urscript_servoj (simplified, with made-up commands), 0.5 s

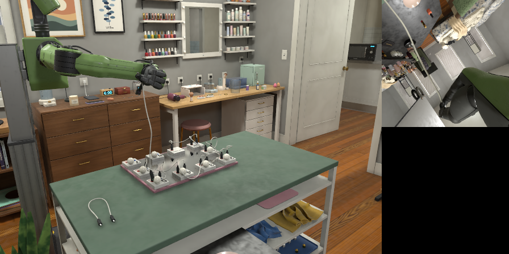R joints -11 90 89 -106 -10, 279 -742 1287, -76 -59 26, 54 -80 -25, 0, tips 13 38 125, 15 59 127, 7 45 63, -10 43 56. Torso joints 795. Base. Camera -16 -1656 1415, 43 85 -29, 89 -46 -2
servoj([-0.1974, 1.5714, 1.5555, -1.8483, -0.1757])
rq_move(255)
set_thumb([0.013, 0.038, 0.125])
set_index([0.015, 0.059, 0.127])
set_middle([0.007, 0.045, 0.063])
set_ring([-0.010, 0.043, 0.056])
set_torso([0.795])
set_base([0.000, 0.000, 0.0000])

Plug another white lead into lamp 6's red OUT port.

servoj([-0.1536, 1.5784, 1.4666, -1.7697, 0.1675])
set_thumb([0.014, 0.046, 0.122])
set_index([0.017, 0.050, 0.125])
set_middle([0.007, 0.044, 0.065])
set_ring([-0.010, 0.042, 0.058])
set_base([0.000, 0.000, 0.0002])
